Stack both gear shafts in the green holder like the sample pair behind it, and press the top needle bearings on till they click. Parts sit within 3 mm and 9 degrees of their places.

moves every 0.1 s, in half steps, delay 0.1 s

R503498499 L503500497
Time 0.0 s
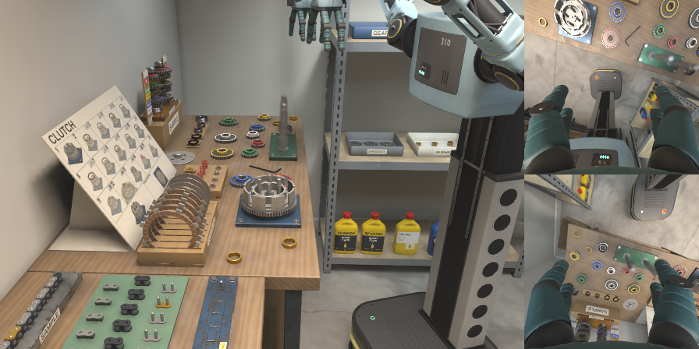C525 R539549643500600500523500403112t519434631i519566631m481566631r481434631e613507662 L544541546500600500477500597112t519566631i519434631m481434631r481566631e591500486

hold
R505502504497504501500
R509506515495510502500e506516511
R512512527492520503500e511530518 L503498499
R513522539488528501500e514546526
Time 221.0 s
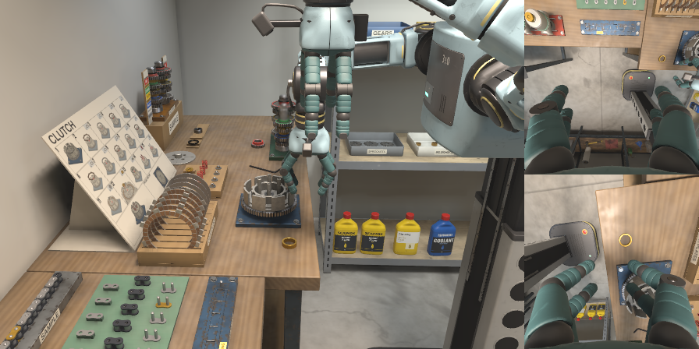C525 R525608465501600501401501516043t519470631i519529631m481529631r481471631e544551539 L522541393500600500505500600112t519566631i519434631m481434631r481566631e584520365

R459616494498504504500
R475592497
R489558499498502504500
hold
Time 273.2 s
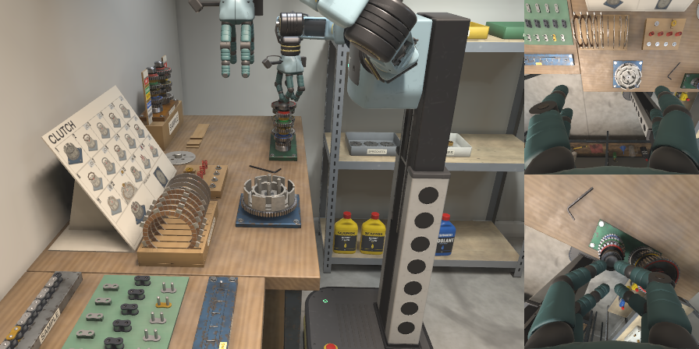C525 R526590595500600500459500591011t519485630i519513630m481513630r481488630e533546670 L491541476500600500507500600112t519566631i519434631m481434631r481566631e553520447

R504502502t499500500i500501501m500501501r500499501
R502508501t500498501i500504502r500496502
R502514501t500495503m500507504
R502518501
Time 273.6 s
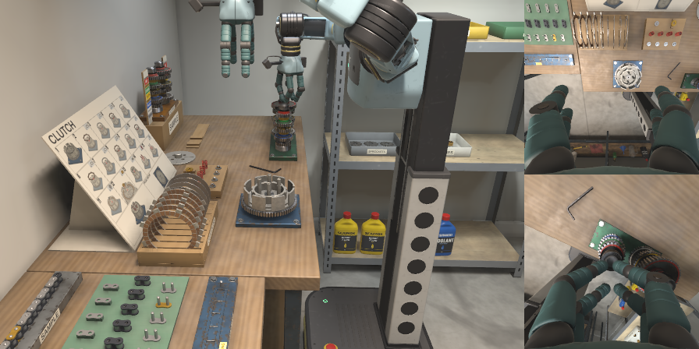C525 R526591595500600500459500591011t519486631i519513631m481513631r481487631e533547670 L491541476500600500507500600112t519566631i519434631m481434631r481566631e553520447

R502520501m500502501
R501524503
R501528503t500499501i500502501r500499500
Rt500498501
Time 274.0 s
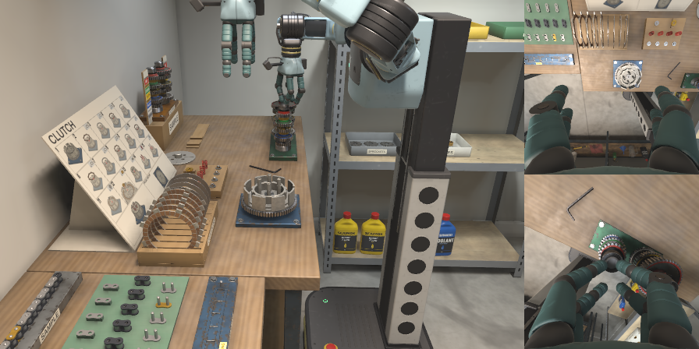C525 R526592595498600500459500591011t519487630i519514630m481514631r481486631e534547671 L492541476500600500507500600112t519566631i519434631m481434631r481566631e553520447

R500520504
R500510504t500490502i500508502m500507500r500493500
R500500504t500480501i500518501m500514500r500486500
R501492503t500478501i500521501
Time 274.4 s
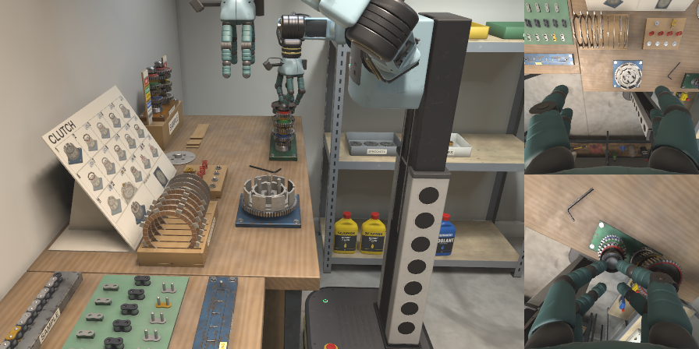C525 R526592595498600499459500591016t519482630i519514629m481520631r481480631e534547671 L492541476500600500507500600112t519566631i519434631m481434631r481566631e553520447

Rt500483501i500524502
R504488502t500498500i500509501
Rt500504500i500499500
Rt500505500i500495500
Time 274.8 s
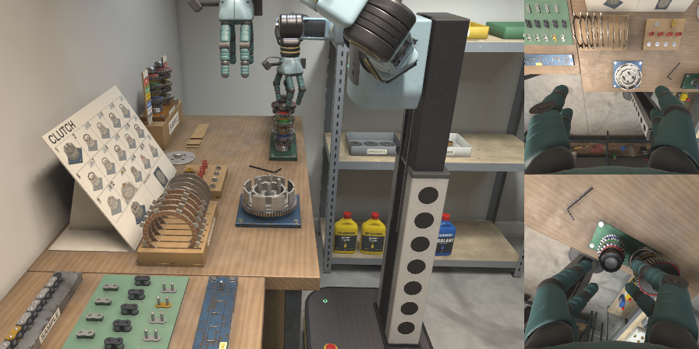C525 R526591595499600500459500591048t519469631i519533631m481528631r481472631e533547670 L491541476500600500507500600112t519566631i519434631m481434631r481566631e553520447

R504500502i500495500
R502504501
R502508501t500501500
R502510501
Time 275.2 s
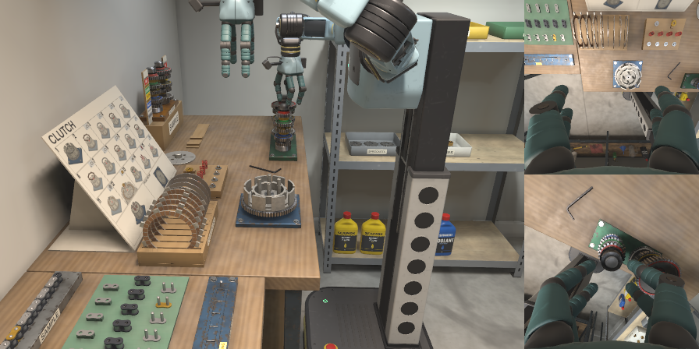C525 R526591595500600500459500591041t519471631i519528631m481528631r481472631e533547670 L491541476500600500507500600112t519566631i519434631m481434631r481566631e553520447

R504514502
R504516502
R504516502
R501514503t500505500i500495500m500495500r500505500
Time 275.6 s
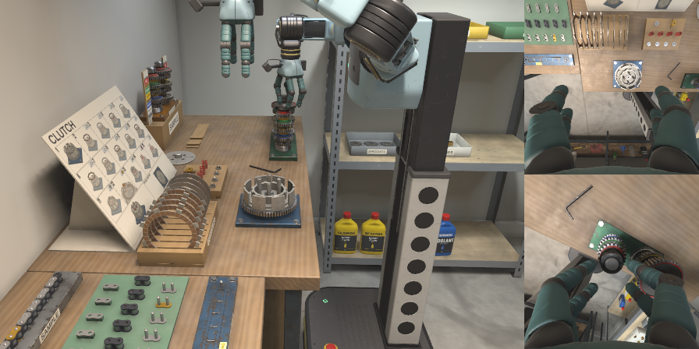C525 R526594595500600500459500591040t519472631i519528631m481528631r481472631e533548670 L491541476500600500507500600112t519566631i519434631m481434631r481566631e553520447

R501510503500496500500
Rt500505500i500495500m500495500r500505500
R504502502500496500500t500505500i500495500m500495500r500505500
Rt500505500i500495500m500495500r500505500
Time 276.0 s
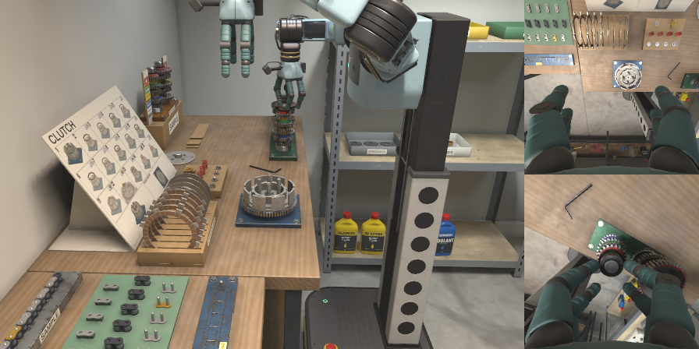C525 R526595595500600500457500590029t519477631i519523631m481523631r481477631e534549671 L491541476500600500507500600112t519566631i519434631m481434631r481566631e553520447

R504498502500498500500t500507498i500489497m500490497r500510497
Rt500521491i500467484m500469485r500531485
R501496503t500532482i500453468m500457470r500542470
Rt500528485i500458473m500469479r500530479
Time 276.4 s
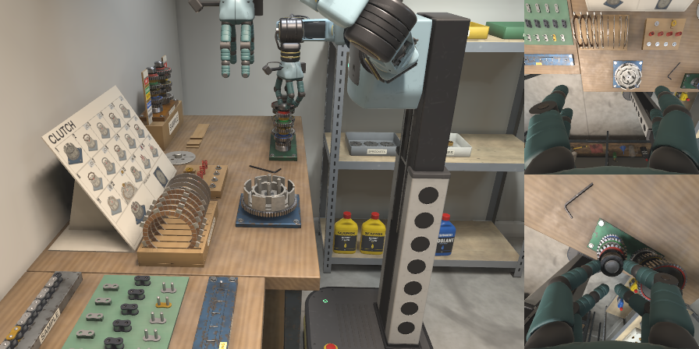C525 R526595595500600500457500590024t519481630i519521631m481505625r481495625e534549671 L491541476500600500507500600112t519566631i519434631m481434631r481566631e553520447

Rt500523489i500463479m500482489r500517489
Rt500519492i500468484m500487493r500513493
Rt500518492i500470485m500489494r500511494
Rt500517493i500472487m500490495r500509495
Rt500516494i500473488m500491496r500509496
Rm500492496r500508496
Rt500512496i500480492m500494497r500506497
Rt500504499i500493498m500498499r500502499
Rt500499500i500501500m500501500r500499500
Rt500497500i500503500m500503500r500497500
Rt500496500i500505500m500505500r500495500
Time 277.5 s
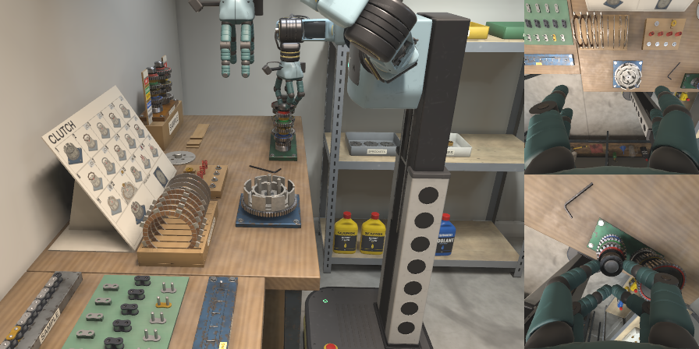C525 R526594595500600500457500590029t519478631i519522631m481507626r481493626e534549671 L491541476500600500507500600112t519566631i519434631m481434631r481566631e553520447

Rt500493500i500507500m500514503r500486503
Rt500495500i500504500m500516504r500485504
Rt500498500m500514504r500486504
R504496502t500496501i500504500m500513503r500487503
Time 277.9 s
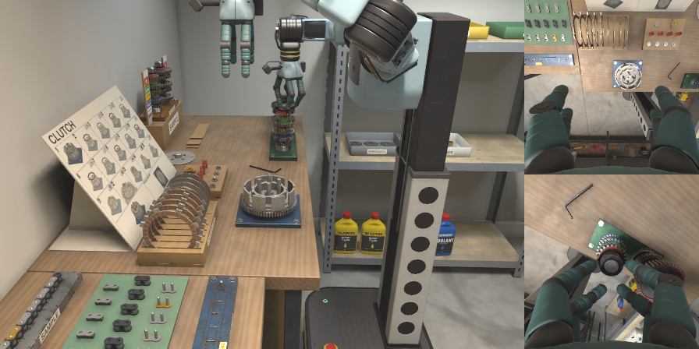C525 R526594595500600500457500590040t519471631i519528631m481520629r481480629e534548671 L491541476500600500507500600112t519566631i519434631m481434631r481566631e553520447

R504478502t500485501i500516500m500521502r500478502
R506454501t500481500i500520500m500523501r500477501
R513424500
R522404499e495438496
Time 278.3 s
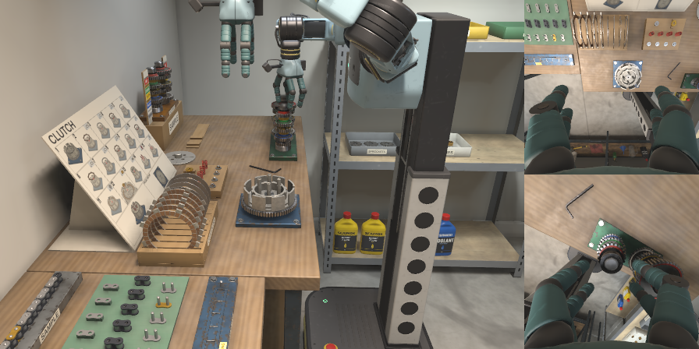C525 R526591595500600500457500590070t519456632i519542632m481541632r481459632e533546670 L491541476500600500507500600112t519566631i519434631m481434631r481566631e553520447

R529404500e499422493
R530416501e505420498
R526444501e505444498
R517468501r500499500e504468500
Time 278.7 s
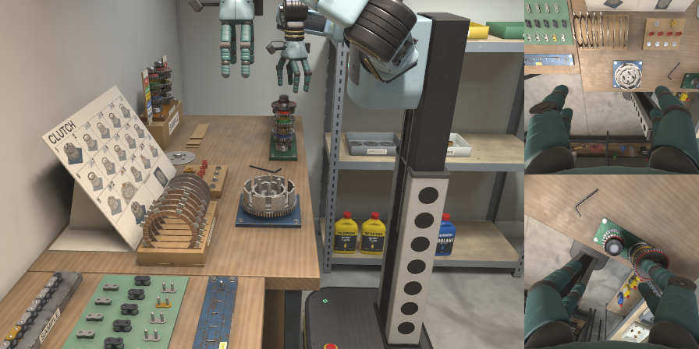C525 R530577595499600500457500590079t519452631i519548631m481547631r481453631e533535670 L491541476500600500507500600112t519566631i519434631m481434631r481566631e553520447

hold
hold
hold
hold
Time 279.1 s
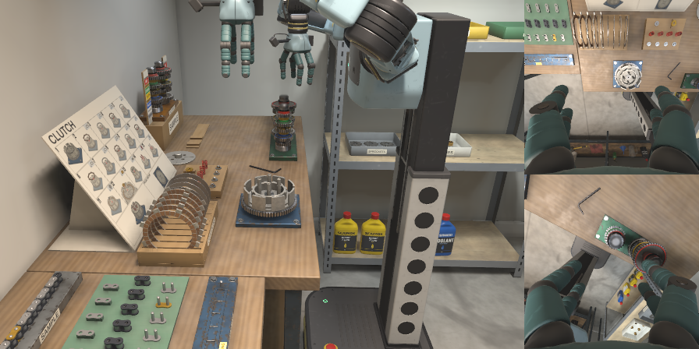C525 R531574595500600500457500590080t519452631i519548631m481547631r481452631e534533670 L491541476500600500507500600112t519566631i519434631m481434631r481566631e553520447

hold
hold
hold
hold
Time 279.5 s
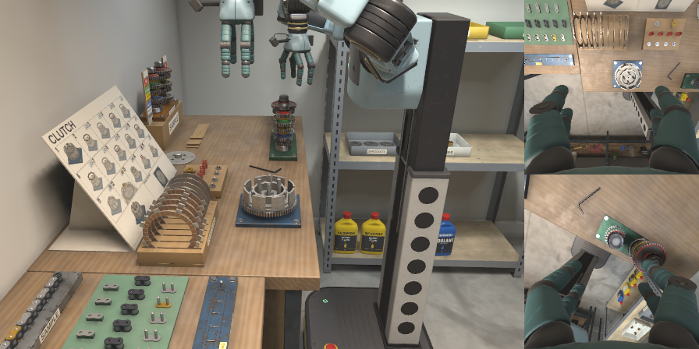C525 R531574595500600500457500590080t519452631i519548631m481547631r481452631e534533670 L491541476500600500507500600112t519566631i519434631m481434631r481566631e553520447

hold
hold
hold
hold
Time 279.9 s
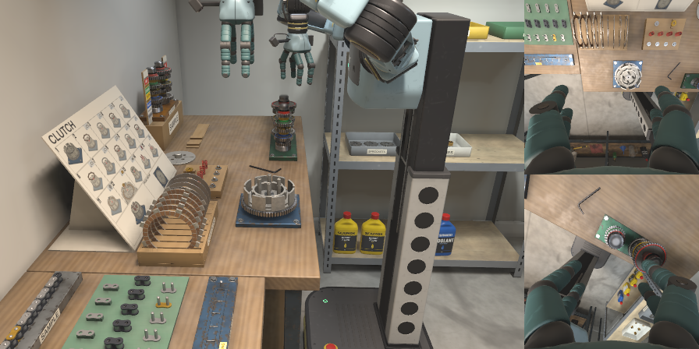C525 R531574595500600500457500590080t519452631i519548631m481547631r481452631e534533670 L491541476500600500507500600112t519566631i519434631m481434631r481566631e553520447

done
